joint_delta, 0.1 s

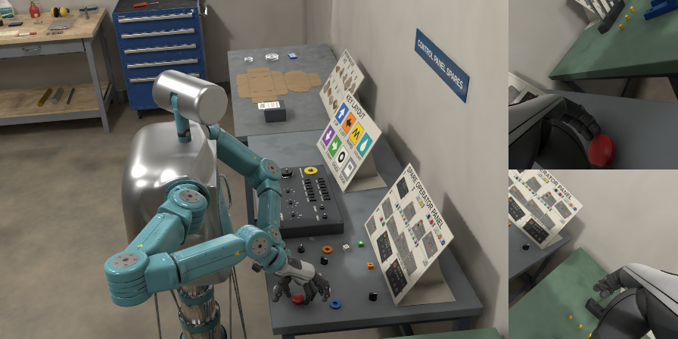R joints 75 116 -68 140 82 -55 31, 308 -417 319, 0 0 -100, 100 0 0, 96, tips 15 -12 123, 21 106 124, 4 106 125. L joints 54 0 -102 90 13 -70 78, 336 -127 24, 0 0 -100, -87 49 0, 46, tips 15 -16 124, 24 -78 125, 7 -78 125. Torso joints 416. Base. Camera 193 -1400 1304, 2 85 -53, 100 -6 -6

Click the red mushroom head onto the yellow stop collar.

Rt500500500i500500500m500500500 L496500498493494507501499t500500500i500500501m500500500 B500500500
